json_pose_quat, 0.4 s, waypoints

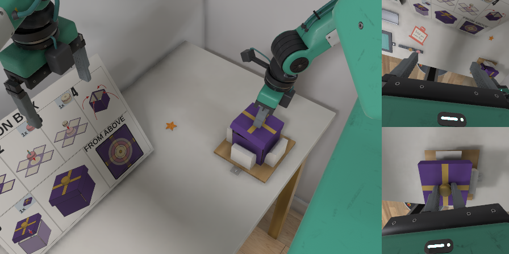R 341 -435 122, 16 14 -98, 5 -99 -13, 24. L 573 -77 410, 0 0 -100, 0 -100 0, 110. Base. Camera 146 205 885, 34 -54 -77, -86 -51 -2
{"right": {"position": [0.341, -0.435, 0.122], "rotation": [0.067, -0.994, -0.019, -0.082], "gripper": 0.024}, "left": {"position": [0.573, -0.077, 0.410], "rotation": [0.001, -1.000, 0.000, 0.001], "gripper": 0.110}, "base": [0.000, 0.000, 0.000]}

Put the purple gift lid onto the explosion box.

{"right": {"position": [0.344, -0.434, 0.111], "rotation": [0.036, -0.998, -0.019, -0.044], "gripper": 0.000}}
